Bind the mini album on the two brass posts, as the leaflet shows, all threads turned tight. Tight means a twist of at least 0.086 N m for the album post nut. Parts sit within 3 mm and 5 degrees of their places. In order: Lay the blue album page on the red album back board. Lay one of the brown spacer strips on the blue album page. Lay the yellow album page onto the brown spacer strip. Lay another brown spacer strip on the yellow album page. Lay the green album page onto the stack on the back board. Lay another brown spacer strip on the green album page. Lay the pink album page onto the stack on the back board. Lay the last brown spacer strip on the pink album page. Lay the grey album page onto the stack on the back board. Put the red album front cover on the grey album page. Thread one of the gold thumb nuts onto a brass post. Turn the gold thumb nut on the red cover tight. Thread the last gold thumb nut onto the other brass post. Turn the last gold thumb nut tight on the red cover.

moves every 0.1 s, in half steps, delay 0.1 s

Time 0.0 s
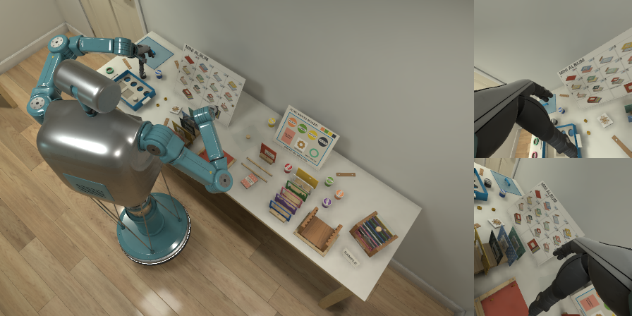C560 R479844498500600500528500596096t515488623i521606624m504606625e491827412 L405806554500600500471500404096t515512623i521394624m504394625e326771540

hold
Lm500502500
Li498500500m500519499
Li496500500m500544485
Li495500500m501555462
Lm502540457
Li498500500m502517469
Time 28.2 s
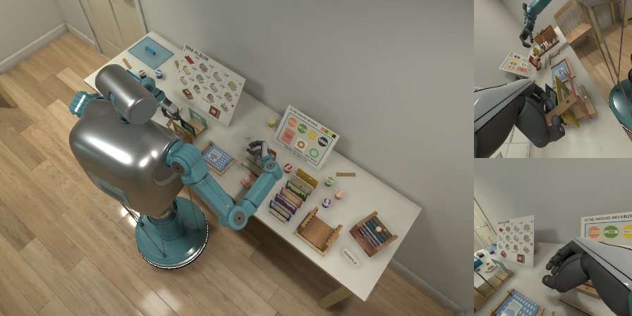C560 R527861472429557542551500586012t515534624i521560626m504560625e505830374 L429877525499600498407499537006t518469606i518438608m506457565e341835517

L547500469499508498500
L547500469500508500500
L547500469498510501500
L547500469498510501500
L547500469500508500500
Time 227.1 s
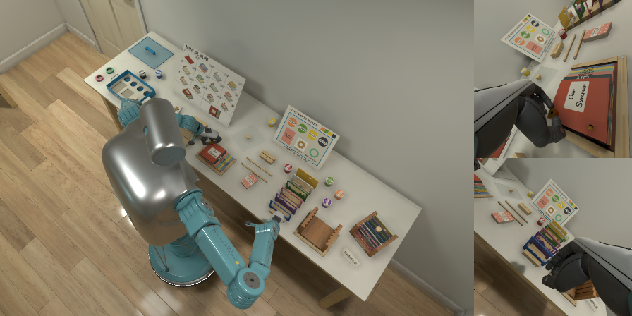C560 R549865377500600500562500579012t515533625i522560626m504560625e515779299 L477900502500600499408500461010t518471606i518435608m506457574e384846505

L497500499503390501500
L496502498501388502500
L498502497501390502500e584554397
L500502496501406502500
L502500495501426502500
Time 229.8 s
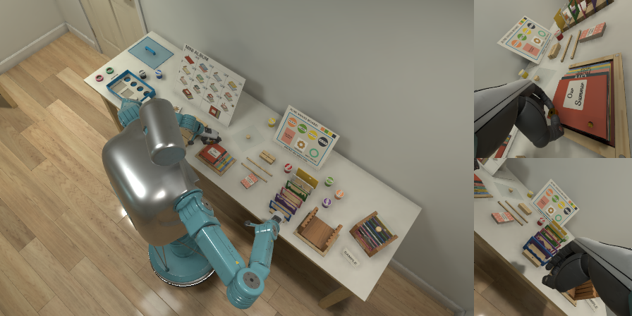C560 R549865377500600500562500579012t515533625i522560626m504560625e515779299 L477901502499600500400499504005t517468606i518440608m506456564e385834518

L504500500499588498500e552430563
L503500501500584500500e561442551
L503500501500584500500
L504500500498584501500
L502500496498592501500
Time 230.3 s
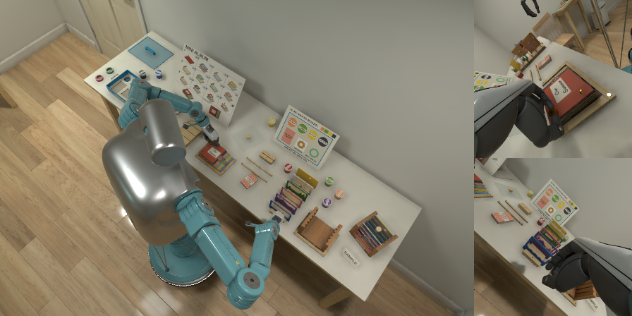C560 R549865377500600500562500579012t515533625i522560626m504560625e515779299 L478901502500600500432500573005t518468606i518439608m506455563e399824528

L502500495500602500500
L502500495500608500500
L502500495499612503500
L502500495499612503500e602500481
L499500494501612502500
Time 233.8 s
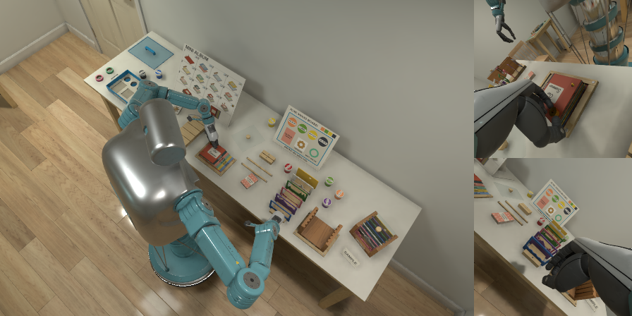C560 R549865377500600500562500579012t515533625i522560626m504560625e515779299 L478901502499600501437499578010t518471606i518435608m506456574e399824528

L498500497499414498500e440520479
L499500498499416498500e443538464
L498500501500414500500
L498500501500408500500
L500500500502402499500
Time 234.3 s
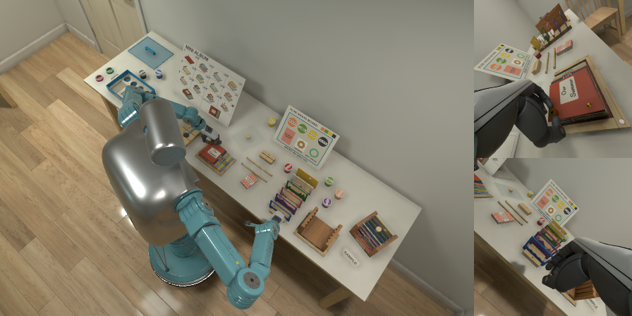C560 R549865377500600500562500579012t515533625i522560626m504560625e515779299 L477901502499600499400499509010t518471606i518435608m506456574e385833519

L498500501502396499500
L498500501502392499500
L498500501500390500500
L497502499501388502500
L498502497501388502500
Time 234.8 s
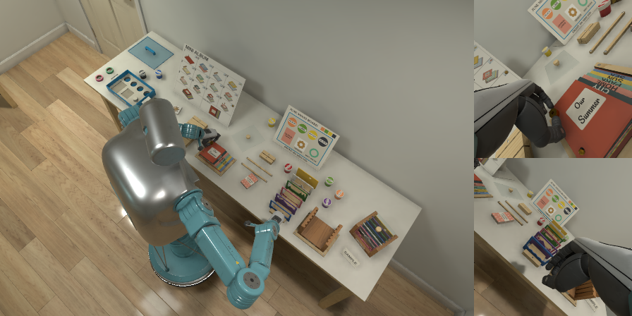C560 R549865377500600500562500579012t515533625i522560626m504560625e515779299 L477900503501600499436500424010t518471606i518435608m506456574e389855493

L499502494501396502500e584550404
L501500493501414502500
L502500495500438504500
L502500495499468503500
hold
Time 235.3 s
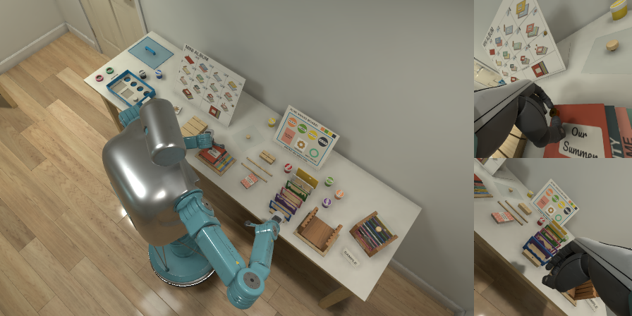C560 R549865377500600500562500579012t515533625i522560626m504560625e515779299 L476900502501600500507500400010t518471606i518435608m506456574e405863475

hold
hold
Lt500495500i500504500
Li500505500
Li500505500
Lt500502499i500501499
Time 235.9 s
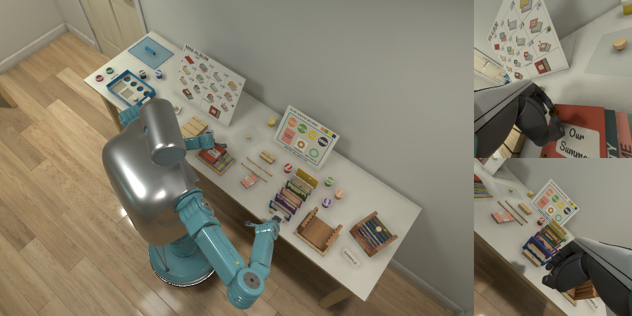C560 R549865377500600500562500579012t515533625i522560626m504560625e515779299 L476900502500600500508500400006t517469606i518438608m506456574e405863475

Lt500499498i500503498m500500498
L500500500t501496497i501505497m500500497
L500500500500508500500t501495498m500500497
L501500502500530500500t501494498i501506497m500500497
L501500502500556500500i501506498m500500497
L501500502500582500500m500500497e429472573
L503500501500600500500m500500497
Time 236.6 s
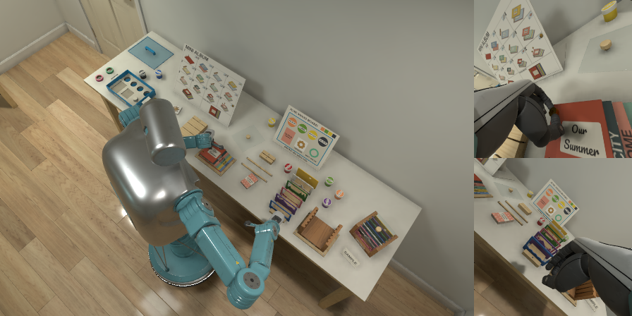C560 R549865377500600500562500579012t515533625i522560626m504560625e515779299 L476901502500600500479500402004t518467606i518439607m506456569e396860484

L503500501500608500500i501507497m500500497
L503500501499608498500e441424611
L503500498497608499500m500500497
L503500498498608501500
L503500498498604501500
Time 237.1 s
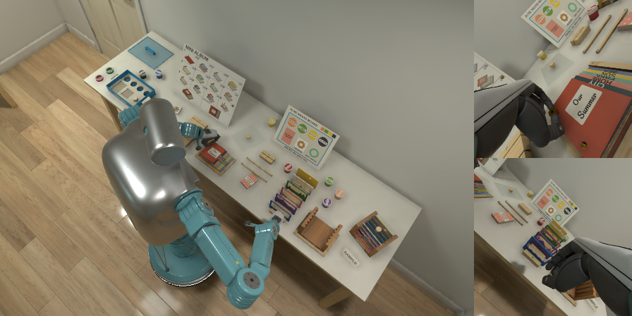C560 R549865377500600500562500579012t515533625i522560626m504560625e515779299 L477901502500600500407500464004t518467606i518439608m506456565e383840512

L503500498497598499500t500494498m500499498
L503500498497592499500
L503500498497586499500e556438553
L502500499500582500500e560452542
L502500499500580500500
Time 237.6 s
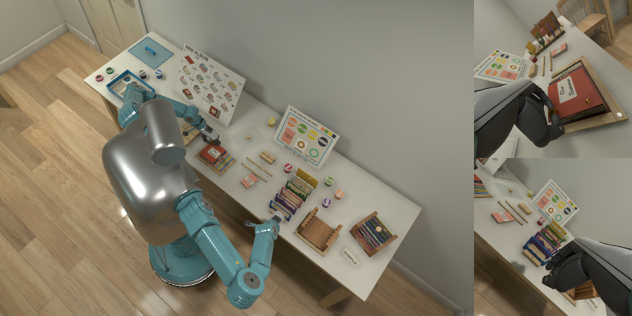C560 R549865377500600500562500579012t515533625i522560626m504560625e515779299 L477901502500600500412500547005t518467606i518439608m506455563e394823528

L502500496498582501500
L502500495498592501500
L501500493500604500500
L501500493500610500500
L501500493500610500500
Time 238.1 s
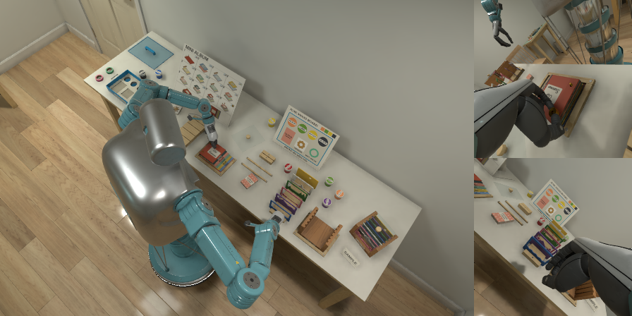C560 R549865377500600500562500579012t515533625i522560626m504560625e515779299 L478901502500600500476500597005t518467606i518439608m506455563e412826527

L501500493501610502500e599500480
L499500494501610502500
L500500496501610502500
L498500497501610502500
L498498497501596502500
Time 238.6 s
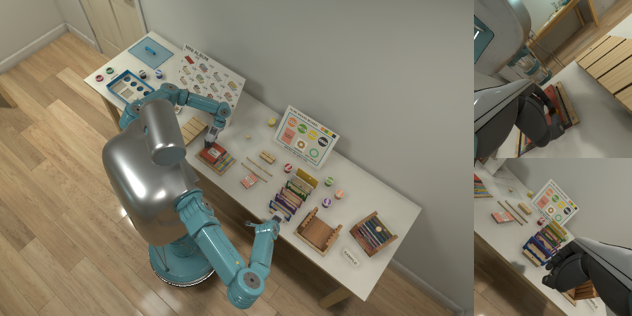C560 R549865377500600500562500579012t515533625i522560626m504560625e515779299 L477901501500600499569500573005t518467606i518439608m506455563e435826521

L499498498503578501500
L499500498502548499500e524490493
hold
hold
L500500500500500500500
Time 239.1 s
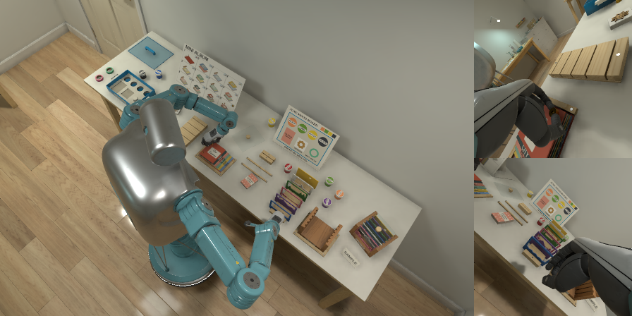C560 R549865377500600500562500579012t515533625i522560626m504560625e515779299 L477901501500600500594500533005t518467606i518439608m506455563e440824519

hold
Lt499495498i501506497
Lt500498499i501503499
Lt500501500i500499500
Lt500501500
Lt500502500i500498500
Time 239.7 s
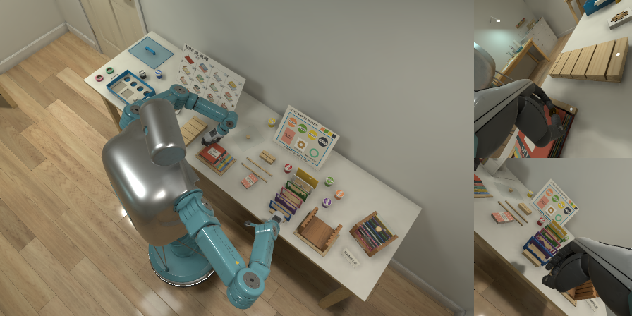C560 R549865377500600500562500579012t515533625i522560626m504560625e515779299 L477901501500600500594500533006t519468606i518439608m506455563e440824519

Lt500503501i500498500
Lt500502500
Li500498500m500500502
Lt499500499m500501506
L500500500500482500500t499500500
L502500499500458500500m500500506
L500500500500430500500m500500506
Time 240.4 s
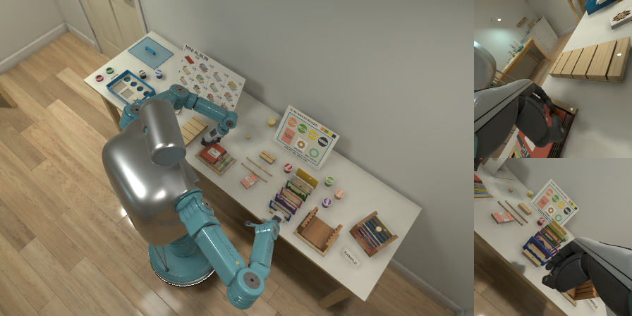C560 R549865377500600500562500579012t515533625i522560626m504560625e515779299 L477901501500600500591500542010t518470606i518435608m506456568e438825520

L501500502500408500500
L501502502500394500500m500500503
L504500502500392500500e423504526
L502500503499392498500
L501500502499392498500
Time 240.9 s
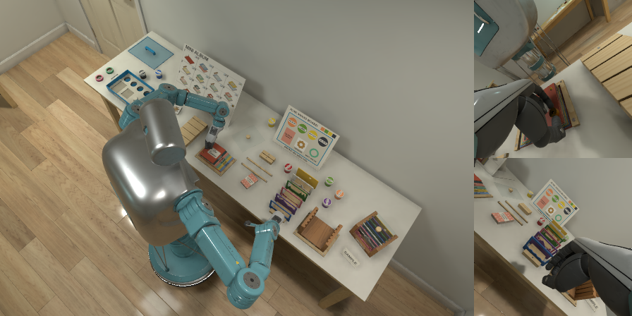C560 R549865377500600500562500579012t515533625i522560626m504560625e515779299 L478901501499600501526499597010t518471606i518435608m506456574e421827526

L499500503499390498500e404490518
L499500503500392500500
L499500503500398500500
L498500501499406498500
L498500501499412498500e440496495
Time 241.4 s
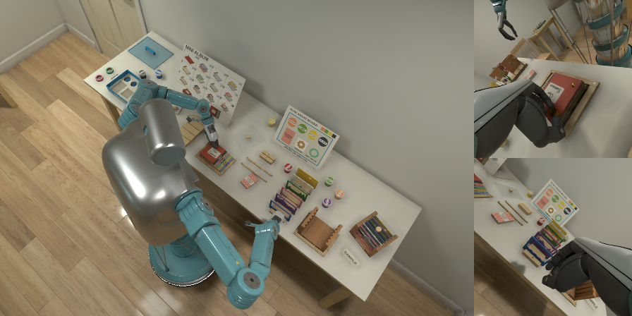C560 R549865377500600500562500579012t515533625i522560626m504560625e515779299 L478901502499600500434499576010t518471606i518435608m506456574e399823528

L499500498499416498500e440522479
L500500496499418498500e439550457
L499500498500414500500e443568436
L498500504500408500500
L498502504502400499500
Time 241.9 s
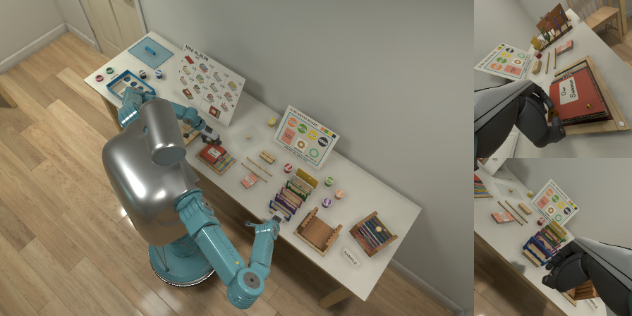C560 R549865377500600500562500579012t515533625i522560626m504560625e515778299 L477901502499600499400500508010t518471607i518435608m506456574e384835517

L499502503503394501500
L498500501503390501500
L497500499503390501500
L497502499501390502500
L498502497501388502500e579560388
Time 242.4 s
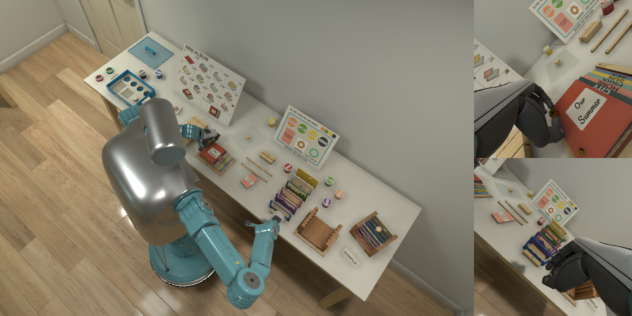C560 R549865377500600500562500579012t515533625i522560626m504560625e515779299 L477901502501600500437500422010t518471607i518435608m506456574e389857488

L499502494501398502500
L502500495501416502500e579524437
L502500495499440503500
L502500496499470503500
hold
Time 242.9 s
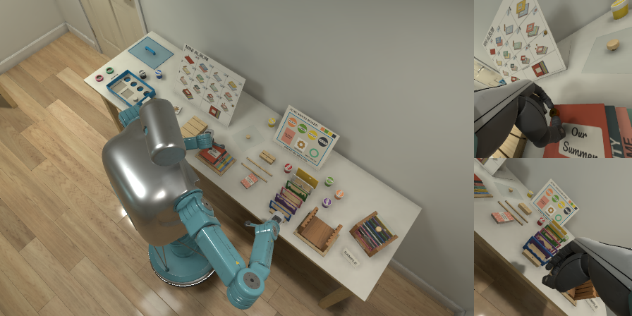C560 R549865377500600500562500579012t515533625i522560626m504560625e515779299 L476901502501600500507500400010t517471607i518435608m506456574e405863472

hold
hold
Lt500495500i500506500
hold
Li500506500
Lt500501499i500501499
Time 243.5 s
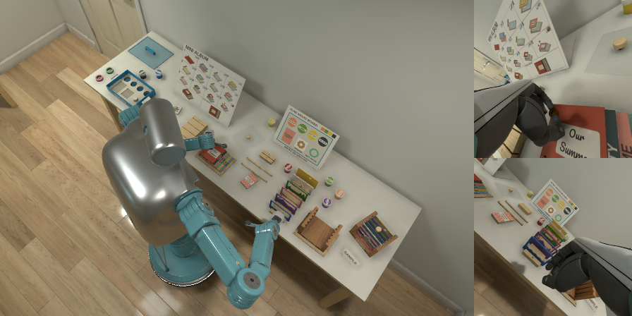C560 R549865377500600500562500579012t515533625i522560626m504560625e515779299 L476901502500600500508500400005t517468607i518439609m506456574e406863472

Lt501498498i501503497m500500499
Lt500495497i501506496m500500497
L500500500500510500500t500494497e487498514
L500500500500532500500t500494498i501507498m500500497e468494529
L501500502500558500500m500500497
L501500502500584500500i501507497m500500497
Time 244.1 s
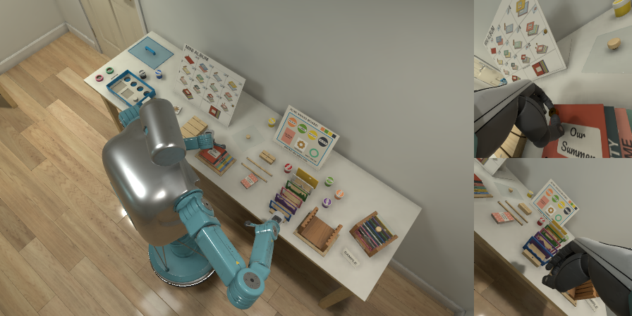C560 R549865377500600500562500579012t515533625i522560626m504560625e515779299 L476901502500600500492500400005t517468606i518440608m506456570e400862478

L501500502499602498500t501494497m500500497e417456598
L501500502499608498500
L503500501500610500500m500500497
L504500500500610500500
L503500498498608501500m500500497
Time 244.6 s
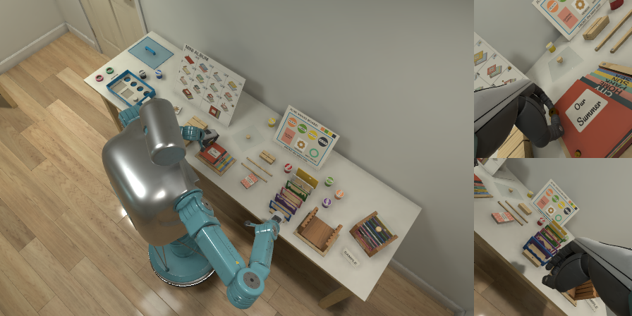C560 R549865377500600500562500579012t515533625i522560626m504560625e515779299 L477901502500600501415500448004t517468606i518440608m507456566e383846505

L503500498497606499500
L503500498497602499500
L503500498497592499500m500499499e547428570
L502500499498586501500e558438557
L502500499500582500500
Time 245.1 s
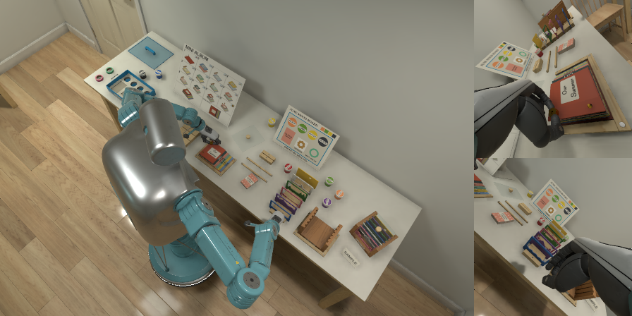C560 R549865377500600500562500579012t515533625i522560626m504560625e515779299 L477901502500600500407500536005t517468606i518440608m507455563e392826526

L502500499500584500500
L502500496498588501500
L502500495498596501500e575510499
L502500495500604500500
L502500495500610500500
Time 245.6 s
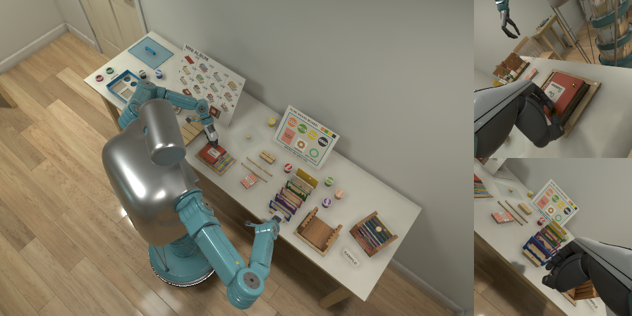C560 R549865377500600500562500579012t515533625i522560626m504560625e515779299 L478901502500600500462500593005t518468606i518440608m507455563e409826527

L499500494500612500500
L499500494500610500500
L498500497501610502500e590494476
L498500497501610502500
L498500497503606501500
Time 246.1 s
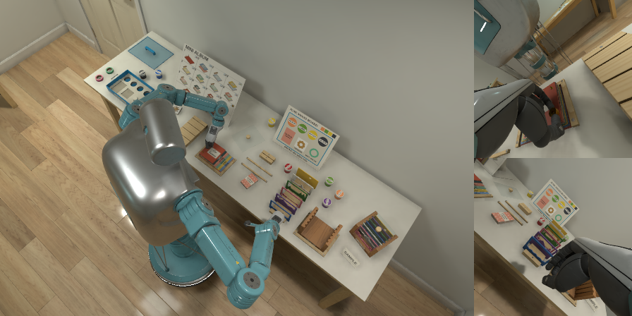C560 R549865377500600500562500579012t515533625i522560626m504560625e515779299 L477901501500600499558500581005t518468606i518440608m507455563e432826522

L498500497503590501500
L499500498500570500500
L499500498500538500500
hold
L500500500500502500500
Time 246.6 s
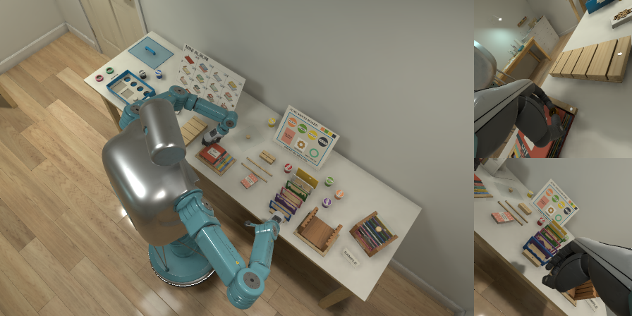C560 R549865377500600500562500579012t515533625i522560626m504560625e515779299 L477901501500600500594500534005t518468606i518440608m507455563e439826519

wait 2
Lt500496498i501505498
Lt500499499i500501499
Lt500501500i500499500
Lt500502500i500499500
Lt500503501i500498500
Lt500503500i500498500
Li500498500
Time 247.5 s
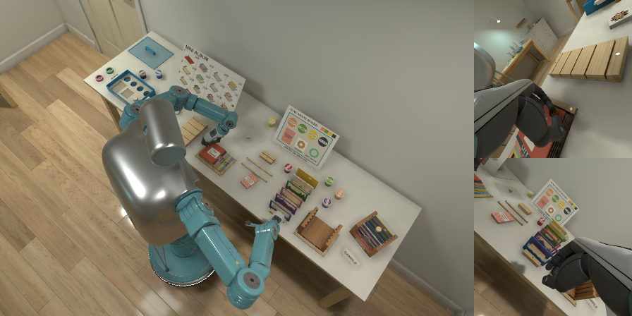C560 R549865377500600500562500579012t515533625i522560626m504560625e515779299 L477901501500600500594500533009t518470607i518438608m507455563e440826519

Lt500500499i500498500m500500502
L500500500500496500500
L500500500500476500500t500499500
L500500500500450500500m500501503
L500500500500420500500m500501504e464502518
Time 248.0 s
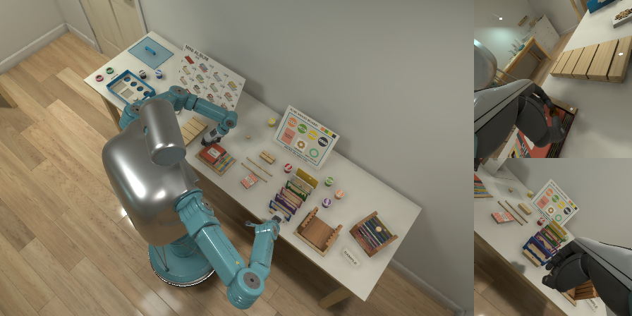C560 R549865377500600500562500579012t515533625i522560626m504560625e515779299 L477901501500600500590500544010t518471606i518436608m507455565e437826519

L503500501500400500500m500501504
L502500503500392500500
L502500503500390500500
L501500502500388500500
L501500502499388498500e402494521
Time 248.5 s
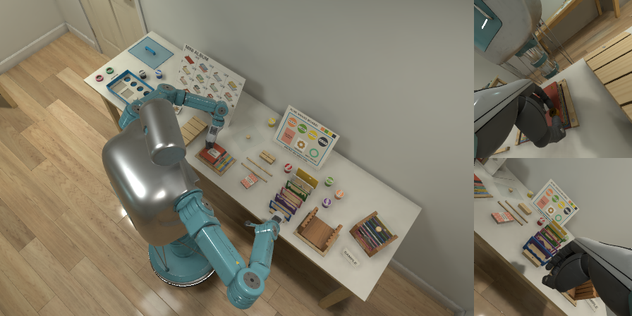C560 R549865377500600500562500579012t515533625i522560626m504560625e515779299 L478901501499600500518500598010t518471607i518436608m507456569e418828525

L499500503499390498500m500500501
L499500503499392498500i499500500
L499500503500400500500
L499500503500406500500m500500501
L497500499499412498500e441502490
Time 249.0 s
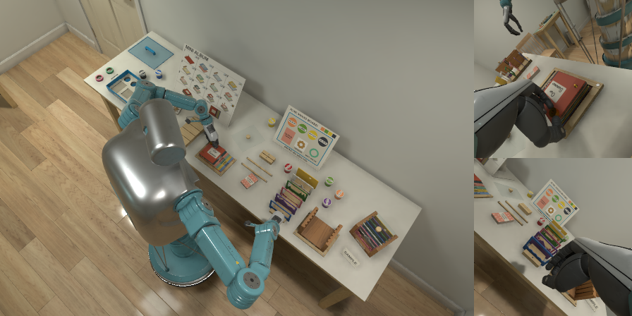C560 R549865377500600500562500579012t515533625i522560626m504560625e515779299 L478901502499600500429499570009t518471606i518436608m506456570e397824528

L498500497499416498500m500500501e438534468
L499500498500414500500m500500501e444556449
L498500501500406500500m500500502
L499500503502400499500
L499500503502394499500
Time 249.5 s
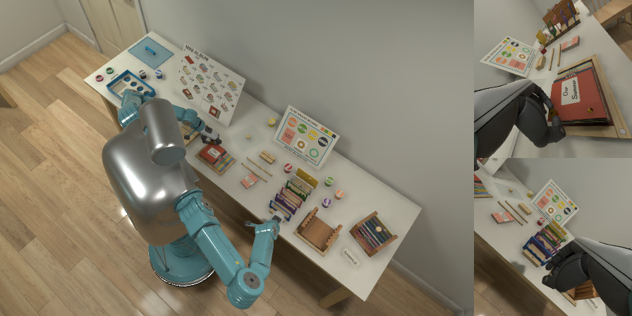C560 R549865377500600500562500579012t515533625i522560626m504560625e515779299 L477901502499600499400499496009t518471606i518436608m507457572e384837515

L498500504502390499500m500500501
L497500502503388501500m500500501
L497500499501388502500m500500501
L498500497501400502500
L498502497501420502500
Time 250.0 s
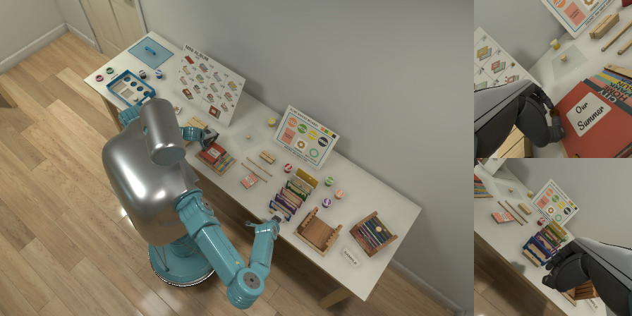C560 R549865377500600500562500579012t515533625i522560626m504560625e515779299 L477900502501600499448500414009t518471607i518436608m507457573e391858486

L501502497501452502500
L501502497
hold
hold
Lt499498500i500502500m500500501
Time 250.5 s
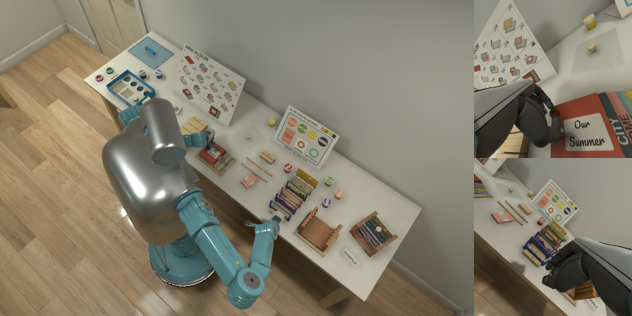C560 R549865377500600500562500579012t515533625i522560626m504560625e515779299 L476901502501600500475500403009t518471607i518436608m507457574e396861480

Lt500495500i501505500
Lt500495500i501505500
Lt500501500i501505500
Lt500500499i500502499
Lt501493496i501508495m500500498
Lt501485493i502513492m500500497
Lt502484492i503515491m500500497
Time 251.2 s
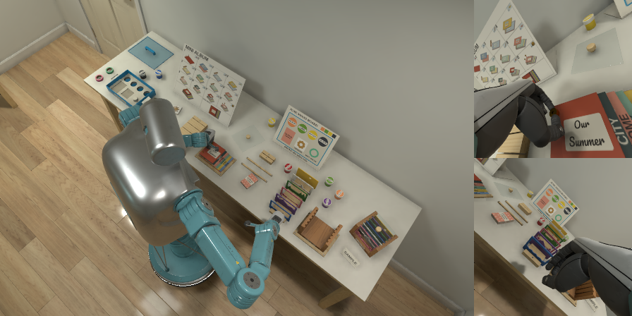C560 R549865377500600500562500579012t515533625i522560626m504560625e515779299 L476901502501600500475500403004t518468606i518440608m507457573e397861480

Lt502483491i504516490m500500497
L500500500500518500500m500500497e488492523
L503500501500542500500m500500497
L503500501498566501500i504517490m500500497
L503500501498582501500
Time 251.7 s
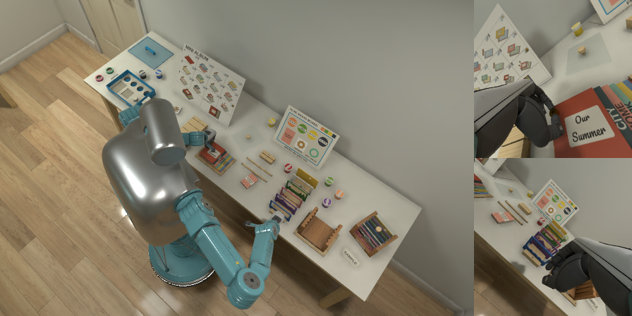C560 R549865377500600500562500579012t515533625i522560626m504560625e515779299 L477901502500600500449500414004t518467606i518440608m507457568e391857488

L503500501500590500500m500500497e452438594
L502500499500592500500
L503500498500592500500m500500497
L503500498498592501500
L503500498498594501500
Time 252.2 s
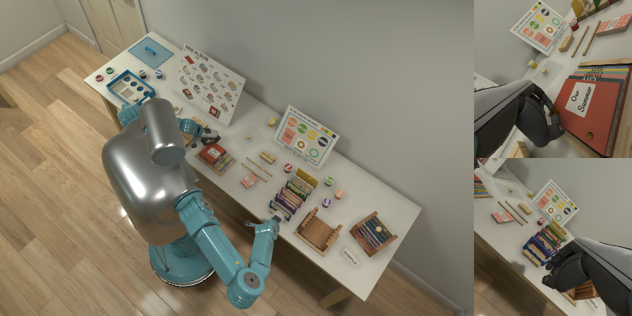C560 R549865377500600500562500579012t515533625i522560626m504560625e515779299 L477901502500600500402500481004t518467607i518440608m507457564e383839513

L503502498498594501500m500499499
L502500496498590501500e546438561
L501500497498588501500e557444553
L502502499500588500500
L502502499500588500500
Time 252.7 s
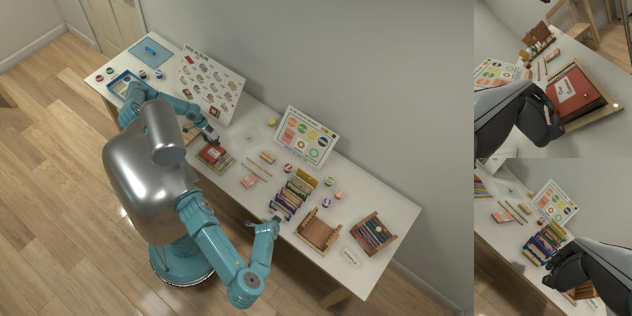C560 R549865377500600500562500579012t515533625i522560626m504560625e515779299 L478901503500600501420499560004t519467607i518440608m507456563e395824528

L502500495498592501500e565508502
L502500495498594501500
L502500495498594501500
L499500494500594500500
L499500494500594500500
